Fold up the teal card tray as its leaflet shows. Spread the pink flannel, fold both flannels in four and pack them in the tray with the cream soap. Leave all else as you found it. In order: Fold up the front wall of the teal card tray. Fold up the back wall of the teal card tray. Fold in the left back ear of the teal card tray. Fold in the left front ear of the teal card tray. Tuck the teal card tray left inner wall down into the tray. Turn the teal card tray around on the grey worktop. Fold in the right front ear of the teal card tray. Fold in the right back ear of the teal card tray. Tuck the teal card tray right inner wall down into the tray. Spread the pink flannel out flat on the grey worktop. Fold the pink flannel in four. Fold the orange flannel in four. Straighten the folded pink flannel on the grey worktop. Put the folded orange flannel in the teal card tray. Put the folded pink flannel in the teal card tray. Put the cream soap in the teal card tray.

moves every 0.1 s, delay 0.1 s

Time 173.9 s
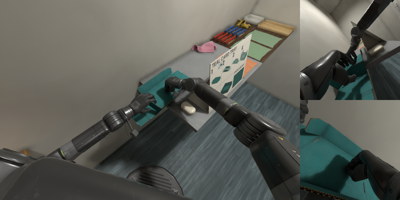C553 R527650382484597519439475575000t513544620i522551626m503549624r487551622l473553610e583592288 L499637342549574546446567449038t515480625i521427626m504427625r488426622l472425609e403620260 E514552

L467495491500499500500m500498500r500498500
L464496489t500501500
L466497487t500501500i500499500m500498500r500498500l500499500
L468499485500499501500
L471500483t500502500i500498500r500499500l500498500
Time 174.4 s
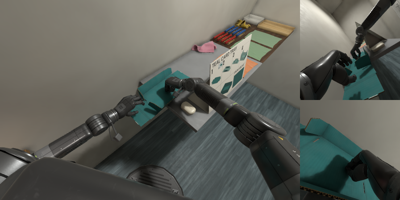C553 R527650382485597520439475575000t513544620i522550626m503549624r487551622l473553610e583592288 L483635337549574547447567449042t515481625i521425626m504425626r488424622l472423609e390610253 E514552

L473503479499499501500m500499500r500499500
L474507477498499502500t500502500m500499500r500499500l500498500
L476515477497499503500i500499500m500499500r500499500
L478521479497500504500t500502500i500499500m500499500r500499500
L484526484497500503500t500501500r500499500
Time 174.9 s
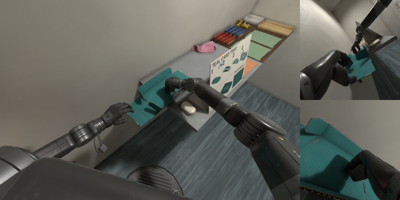C553 R527650382485597520439475575000t513544620i522550626m503549624r487551622l473553610e583592288 L470639327546577545445564446045t515483625i521423626m504423626r488423622l472420609e381600241 E514552

L490526490498500502500
L495527494
L497527496
L499527498
Rm500502501 L501525500
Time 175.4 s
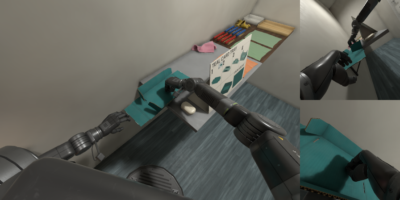C553 R527650382485597520439475575000t513544620i522550626m503549624r487551622l473553610e583592288 L465652322544578544444562445047t515484625i521423626m504423626r488422622l472420609e381599237 E514552

L503523503500500500500
L505520505501500499500
R501504499 L508514507
L510507509
Rt501513495i499492497m500498500 L512501511501500500500
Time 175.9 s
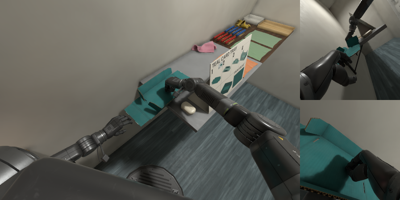C553 R527650382485597520439475575000t513544620i522550626m503550624r487551622l473553610e583592288 L467662324545577544445563446047t515484625i521423626m504423626r488422622l472420609e385605239 E514552

Rt503527487i498484492m501494497 L512499512501500499500
Rt505534481i497480489m501491496 L511496510501500498500
Rt506532482 L508491508502500498500m500494501
Rt508531482 L506485505503500497500m500493501
Rm503489495 L505480504505500496500m500492501
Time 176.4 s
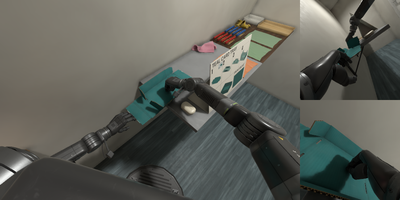C553 R527650382485597520439475575000t511551620i520548624m501551625r487551622l473553610e583592288 L471660328547575547447566447045t515484625i521423626m504426625r488422622l472420609e388608242 E514552

L505478504507500493500
Rt508528483 L506479505508501492500m500492501
Rt506522488i499485493m503491496 L507482506509501491500m500492501
Rt505514492i500490495m503493497 L507483507509500491500m500492501
Rt503505496i501494498m503496498 L509484508509500491500m500493501
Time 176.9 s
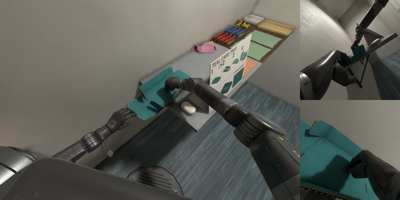C553 R527650382485597520439475575000t512552620i521549625m501551625r487551622l473553610e583592288 L474651330555563555455578456047t515484625i521423626m504423625r488422622l472420609e389609241 E514552

Rt502498500i501498500m502497500 L510484509508500492500
Rt500494501i499502501m501498500 L510485510508500492500
Rt499495501i499501500 L511486510508500492500m500498501
Rm500499500 L511488511508500492500
L512489511507500492500m500500501
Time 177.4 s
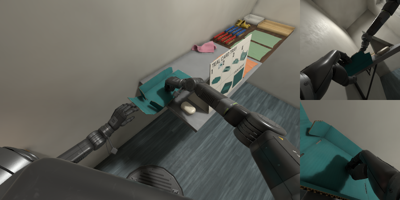C553 R527650382485597520439475575000t513548620i523551626m503551625r487551622l473553610e583592288 L478643335563546563467589468049t515484625i521423626m504419626r488422622l472420609e395615241 E514552

Rt499497501 L512490511507500493500
L513491512507500493500m500501500
Ri501500501 L512493511506500495500m500501500
Rt499496501 L509495508504500496500m500502500
L506497504m500501500
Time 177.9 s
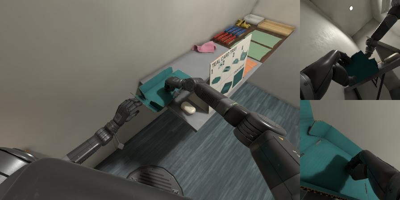C553 R527650382485597520439475575000t513547620i524551626m503551625r487551622l473553610e583592288 L483639340567531567478595479048t515484625i521423626m504420626r488422622l472420609e402620246 E514552

Rm500500501 Lm500501500
hold
hold
L502500503m500500499
R501506497 L505500506
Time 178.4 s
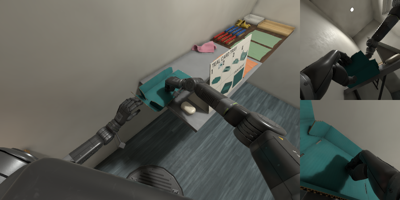C553 R527650382485597520439475575000t513546620i524550626m503550625r487551622l473553610e583592288 L484638341568529567479596480047t515484625i521423626m504422626r488422622l472420609e404621247 E514552

L508500509501500499500
L511499511i500499500m500499500r500499500l501499500
L513498513502500498500
L513498513503500497500t500501500l500499500
L513498512504500496500i500498500
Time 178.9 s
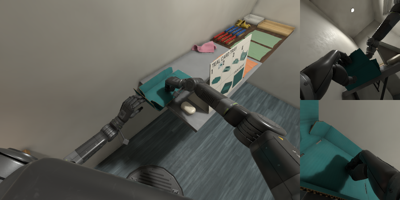C553 R527650382485597520439475575000t513546620i524550626m503551625r487551622l473553610e583592288 L488638346569526568481597482047t515484625i521423626m504422625r488421622l473419609e407624251 E514552

L513497512503500497500
L512496510500500500500i499499499
L510496509497500504500
L509496508493500508500
L508496508490500510500
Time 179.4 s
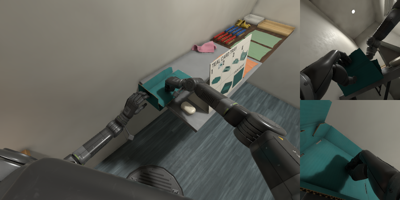C553 R527650382485597520439475575000t513546620i524550626m503551625r487551622l473553610e583592288 L494636351569525568482597483049t515485624i521421625m504421625r488421622l472419609e413626256 E514552

L507495507488500511500
L507495506488500512500i501500501
L507496506488500512500
L508496506488500512500
L508497507488500512500i500501500
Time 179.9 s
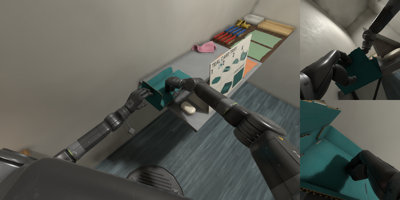C553 R527650382485597520439475575000t513546620i524550626m503551625r487551622l473553610e583592288 L497635354562550561464587465049t515485625i521421626m504421625r488421622l472419609e407623260 E514552

L509498507488500513500
Ri500502500 L509499508488500513500
L509500508488500512500i500501500
L509501508488500512500
L509501508488500513500
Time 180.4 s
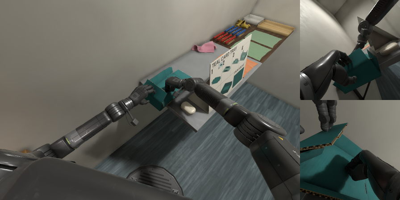C553 R527650382485597520439475575000t513546620i523549625m503551625r487551622l473553610e583592288 L500635357550572549449569449049t515485625i521421625m504421625r488421622l472419609e404618270 E514552

L508502508488500513500
Rt499498500i501503501 L508503508488500513500
Rm500501501 L507503506490500510500
L505503505493500508500m500500501
L503503503496500505500
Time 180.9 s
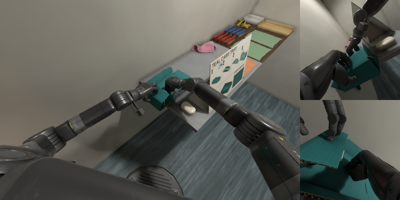C553 R527650382485597520439475575000t513546620i524550626m503551625r487551622l473553610e583592288 L502636359536587535438550439048t515485625i521423625m504422625r488421622l472419609e405612285 E514552

Li500497501
hold
R500507498i500501500 L501503500499500500500
Lm500499501
Lm500498501
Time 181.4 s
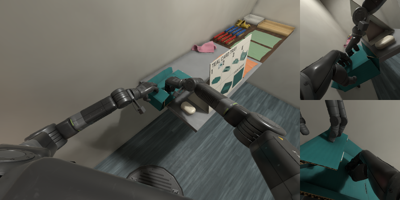C553 R527650383485597520439475575000t513545620i523550626m503551625r487551622l473553610e583592288 L502636360532589533437546438049t515485625i521421626m504422625r488421622l472419609e406611287 E514552

Rm500501501 Li500500499
R501506497 L501503500500500499500i500501499
L500502499503500497500
L498501497506500494500
Ri500502501 L496500495510500490500
L495500493512500488500
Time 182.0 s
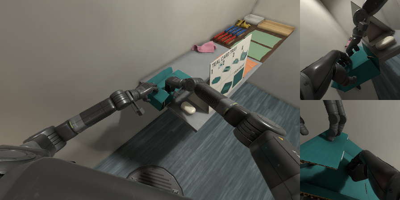C553 R527650382485597520439475575000t512545620i523549625m503551625r487551622l473553610e583592288 L502636359536586536439551440048t515485625i521422625m504422625r488421622l472419609e405613284 E514552

L494501492513500487500
L494501492513500486500
L493502492513500486500
L492502491512500487500
Ri500499500 L491501491511500489500
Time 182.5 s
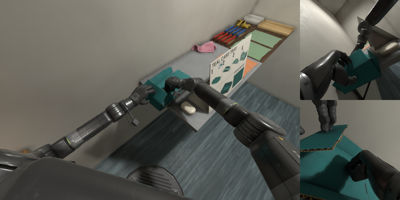C553 R527650382485597520439475575000t513545620i523551626m503551625r487551622l473553610e583592288 L500635356552567552452574453049t515485625i521422625m504420626r488421622l472419609e405619269 E514552

L489500489509500491500m499501500
L487499487507500494500
L485499485504499496500
L485498484503500497500
Ri499500500 L485499483502500498500m501500500
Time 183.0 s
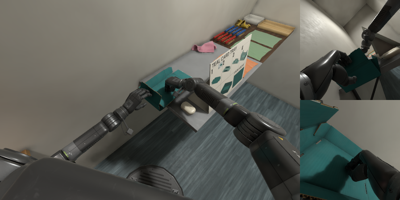C553 R527650382485597520439475575000t512545620i523550626m503551625r487551622l473553610e583592288 L494635351560552560463585463049t515485625i521422625m503421626r488421622l472419609e404621257 E514552

L485500485
L485501485
Ri500499500 L485501485
L487502486
L490502489
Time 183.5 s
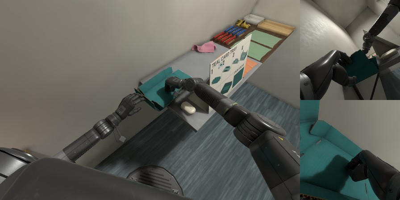C553 R527650382485597520439475575000t512545620i523551626m503551625r487551622l473553610e583592288 L486635343561550561464587465049t515485625i521422625m504421626r488421622l472419609e399618248 E514552

L494501493
hold
hold
hold
Ri499498500m500500501
hold
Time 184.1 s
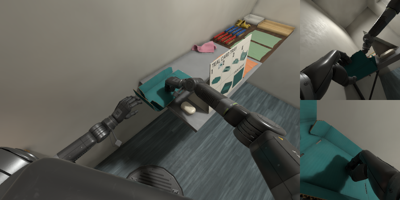C553 R527650382485597520439475575000t512545620i523550626m503551625r487551622l473553610e583592288 L483636340561550561464587465049t515485625i521422625m504421626r488421622l472419609e396616245 E514552

R500504497t499498501m500501501 L500500501
R500501497t499495501i500503501m499503501r500503500l500502500 L498500501499500501500
R500496497t499488502i501510502m499509501r500508500l501506500 L497499501498499502500
R500489498t500487501i500507500m500510501r500509500l500507500 L495499502498499502500
R499482498499501500500t501490502i500510501l500507500 L495499502497499503500
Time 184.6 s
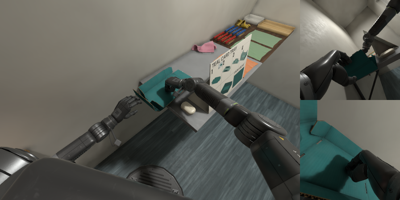C553 R527650381485597519439476575000t511540621i522552626m502554625r487554621l473555610e583592287 L482636340561551561464586464049t515485625i521422625m504421626r488421622l472419609e396616245 E514552

R499478497499502499500t502492501i499509499m501507500r500508500l499509500 L494499502497499503500
R499477495498503498500 L494498501497499503500
R501474493496504498500t501493501i499509499m501508500r500509500l500508500 L494498501497499503500
R502474490495505497500t501497501i500504500m501504500r500504500l500504500 L494498501497499503500
R502475487495506497500t501493501i500508500m500507500r500507500l500508500e514483501 L494499502497498503500
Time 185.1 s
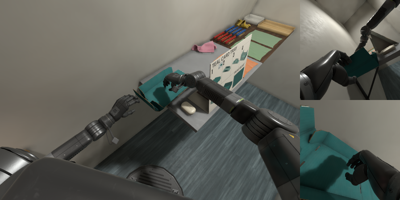C553 R526641380487598518440478577021t513528622i521563626m503565626r487565621l472567610e588587288 L479636341557556559461583459049t515485625i521422625m504421626r488421622l472419609e393613246 E514552

R504481485495506496500t501496501i500505500l500505500 L495499502
R506486485494505496500t501491501i500509500m500509500r500509500l500509499 L496499501498499502500
R509491483493505496500t501497501i500503500m500503500r500503500l500503499
R512493481493504497500t501494500i500507499m501507499r500507500l500507500 L499499500
R513496480494504497500t500498500i500503499m500502499r500502500l500503500
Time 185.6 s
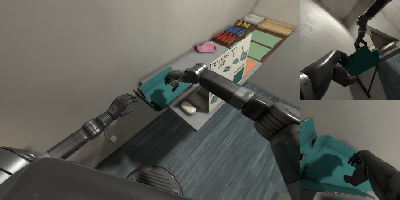C553 R529632373495600508448490585042t515518624i521575626m504576626r487576622l473578609e594580288 L476636342554561558458579455049t515485625i521422625m504421626r488421622l472419609e391611246 E514552

R512497483495503497500t500493500i500508500m500507500r500507500l500506500
R508498488m500505500l500505500
Rl500504500
hold
hold
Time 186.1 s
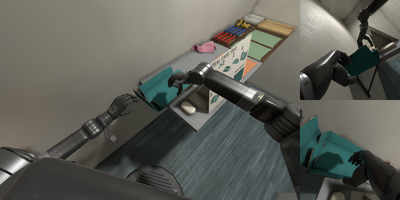C553 R533631366499600502451498587056t515511624i521583626m504583625r487583622l473586609e599579286 L476636342554561558458579455049t515485625i521422625m504421626r488421622l472419609e391611246 E514552

hold
hold
hold
R500499499 L501498499
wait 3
L501499499
R501498499
Re502502502 L501498499e498505500
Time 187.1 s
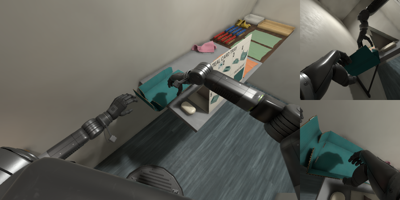C553 R533631366499600502451498587057t515511624i521583626m504583625r487583622l473585609e598579286 L476635342554561558458579455049t515485625i521422625m504421626r488421622l472419609e391611246 E514552

Re503505503 Le497509501
Re504509504 Le495512501
Re504510504 Le495513502
Re504512505 Le495515502
Re504513505 Le495516502
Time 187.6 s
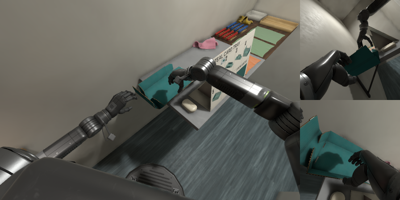C554 R533625364499600502451498587057t515511624i521583626m504583625r487583622l473585609e600576285 L476629340554561558458579455049t515485625i521422625m504421626r488421622l472419609e389609245 E514552

Re504512506 Le495515502
Re504511506 Le495514503
R501499500e503510505 L501499500e496512503
Re502509504 L501500500e497510502
R501500500 L501500500e499507501
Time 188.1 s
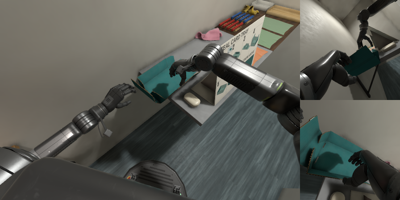C556 R532614361499600502451498587057t515511624i521583626m504583625r487583622l473585609e601571284 L475619337554561558458579455049t515485625i521422625m504421626r488421622l472419609e385606242 E514552

R500500499
hold
hold
hold
hold
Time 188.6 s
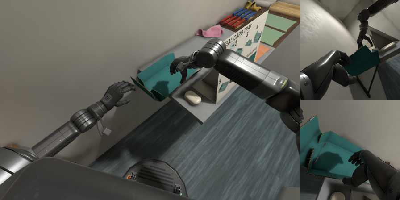C556 R532612360499600502451498587057t515511624i521583626m504583625r487583622l473585609e601570284 L475617336554561558458579455049t515485625i521422625m504421626r488421622l472419609e385605242 E514552

hold
R504501497 L499499500500500501500
R506503494 L497498502499500501500
R507507493499501500500 L495498503499500501500
R505510494 L494498505499500502500
R504515497 L493499506498500502500
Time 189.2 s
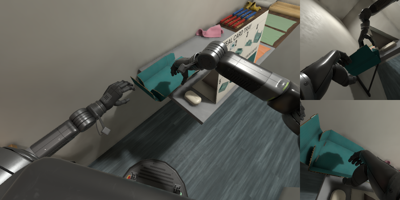C556 R533613358499600502451498587057t515511624i521583626m504583625r487583622l473585609e603571282 L473616337553562557458578454049t515485625i521422625m504421626r488421622l472419609e384604243 E514552

R502517499 L493498506498500502500
R500517501 L493499506
R499514503 L493499506499500502500
R496510507 L492499506498500502500
R493508511 L492498505498500502500
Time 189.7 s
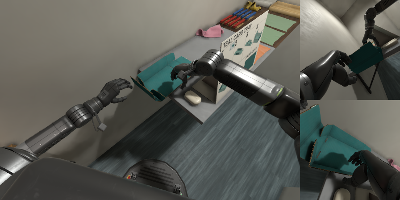C556 R534621358499600501452499588057t515511624i521583626m504583625r487583622l473585609e602575281 L470616340551565556455576453049t515485625i521422625m504421626r488421622l472419609e380600246 E514552

R490507513 L493498505498500501500
R490507514 L493498506498500501500
R491507513 L493498506498500502500
R492508512 L493498506
R493509511 L493498505499500502500
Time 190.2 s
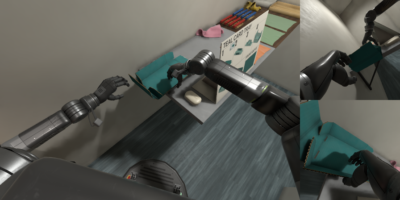C556 R529625364499600501452499588057t515511624i521583626m504583625r487583622l473585609e595577285 L466616342550568553453573450049t515485625i521422625m504421626r488421622l472419609e377594250 E514552

R493509511 L493498505499499502500
R492507512 L493498505498500502500
R492505513 L493499506498500502500
R491503513 L493498506498500502500
R491502513 L493499505
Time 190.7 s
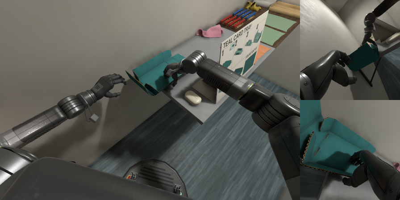C556 R525629370499600500452499588057t515511624i521583626m504583625r487583622l473585609e588578289 L462616345548571551451570448049t515485625i521422625m504421626r488421622l472419609e374588253 E514552

R491501512 L493498505499500501500
R492500510 L493498505498500502500
R494500507 L495498505
R496500504 L496498503
R498499502
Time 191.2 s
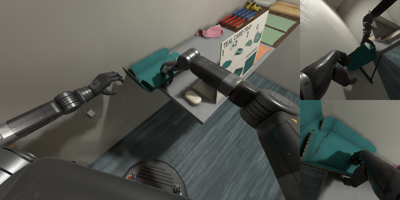C556 R521630376499600501452499588057t515511624i521583626m504583625r487583622l473585609e581578292 L458616348545574549450567446049t515485625i521422625m504421626r488421622l472419609e372583256 E514552

hold
L501499499
hold
hold
R500499500
R498499502
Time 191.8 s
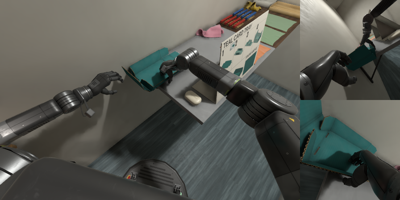C556 R520630377499600501452499588057t515511624i521583626m504583625r487583622l473585609e580578292 L458616349545574549450567446049t515485625i521422625m504421626r488421622l472419609e371582256 E514552

R496499504
R495499505
R495500506
R495499506
R494499506
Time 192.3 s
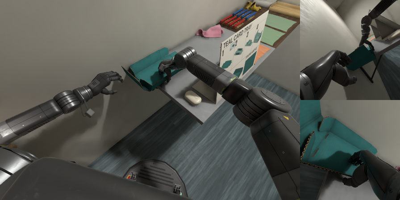C556 R518630379499600501452499588058t515510624i521583626m504583625r487583622l473585609e576577294 L458616349545574549450567446049t515485625i521422625m504421626r488421622l472419609e371582256 E514552

R494499506t501501500
R494500507
R495500506
R496500505
R497500504
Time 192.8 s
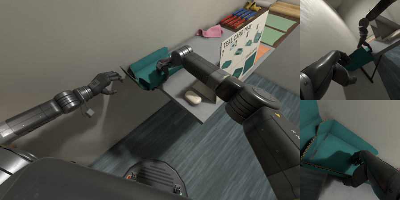C556 R515630383499600501452499588058t515510624i521583626m504583625r487583622l473585609e570577295 L458616349545574549450567446049t515485625i521422625m504421626r488421622l472419609e371582256 E514552

hold
Rt500502500
hold
Rt500503500
hold
R500499500t500504500
R499499501
R497499503e494495503
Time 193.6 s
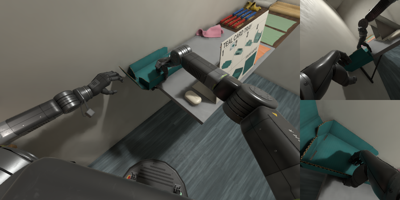C556 R515630384499600501452499588059t515509624i521583626m504583625r487583622l473585609e568576296 L458616349545574549450567446049t515485625i521422625m504421626r488421622l472419609e371582256 E514552

R496499504e492493504
R496499505e490493504
R496500504e489494503
R497501503t501504500e490495504
R498502502499500499500e489497502
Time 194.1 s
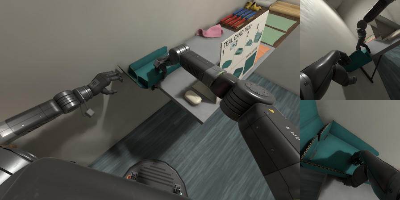C556 R513630385499600501452499588058t515510624i521583626m504583625r487583622l473585609e565574297 L458615349545574549450567446049t515485625i521422625m504421626r488421622l472419609e371582256 E514552

R500504501
R500506500498500499500
R500507499
R500508499498500499500
Rt501506501i500501500
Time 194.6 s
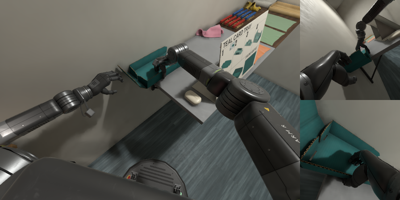C556 R512631387500600500452500588058t515509624i521582626m504583625r487583622l473585609e561573298 L458615349545574550450567446049t515485625i521422625m504421626r488421622l472419609e371582257 E514552

hold
R501509499
Rt501507500
Rt501505500i500498500m500499501r500496500l500496500
Rt501510499i500495500m500498500r500494500l500494500
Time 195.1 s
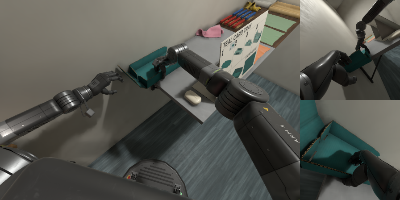C556 R512631387500600500452500588058t515509625i521582625m504582625r487583622l473585609e561573299 L457615349545574550450567446049t515485625i521422625m504421626r488421622l472419609e371582257 E514552

Rt501517498i500491499m500496500 L503500503
R501509498499500499500 L506500506
R501509497500500500500t501514499i500493500m500498500 L509500509
Rt501510499i500497500m500499500 L511500511501500499500
R502508498499500500500t501507500i500501501 L513500511
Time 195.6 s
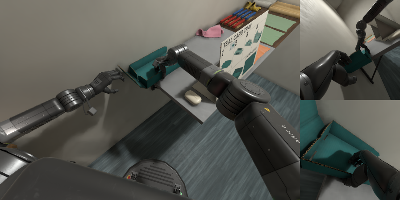C556 R512631387499600502452498588054t514510624i521577625m504581625r487577622l473580609e562573298 L460615351545574550450567446049t515485625i521422625m504421626r488421622l472419609e372584259 E514552

Rt501504500i500502500m500500501 L513500511502500499500
Rt501503500 L512500512
Rt501502500i500503500m500501500 L513500512
Rt501502500 L513498512499500500500
Ri500504501 L513497511
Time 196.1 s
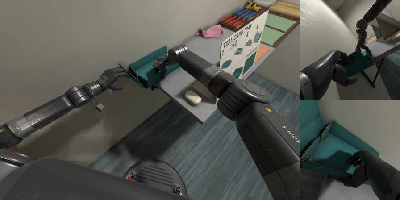C556 R512631387499600502452498587055t514508624i521577624m504581624r487577622l473580609e563573298 L466616356546572551450569447048t515485625i521422625m504421626r488421622l472419609e376589264 E514552

Rt501502500m500502501 L513497511499500501500
Rt501501500 L513498510499500501500
L513498511498500501500
L513499511498500501500
L513499511498500503500m500500499
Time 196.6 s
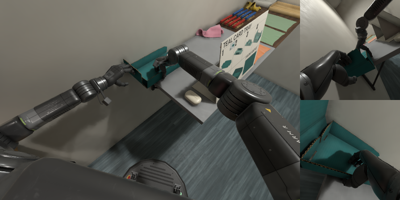C556 R512631387499600502451498587056t514508624i521577625m504581625r487577622l473580609e563573298 L471615362546574549450567445048t515485625i521422625m504421626r488421622l472419609e380591272 E514552

L514499511497500503500
L514499512496500503500
L514500512496500503500
L513501512497500504500m500500501
L513501511497499504500i500499501
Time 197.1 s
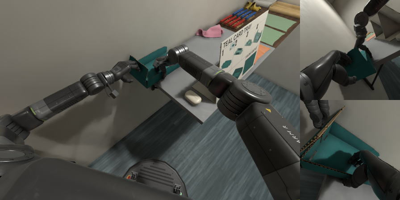C556 R512631387499600502451498587056t514508624i521577625m504581625r487577622l473580609e563573298 L478615367542579545446562442048t515485625i521422625m504421625r488421622l472419609e384592281 E514552

L513502511496499504500
L513502511495500504500
L513504512494500505500
L513506511494500505500i500496500
L512507509495500505500i500496500
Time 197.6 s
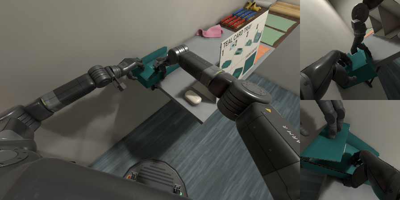C556 R512631387499600502452498587056t514508624i521577625m504581625r487577622l473580609e563573298 L483616372536585539443553437048t515485625i521423626m504421626r488421622l472419609e390592289 E514552

L508506507497500504500
L505503504i500501500m500499500
hold
hold
hold
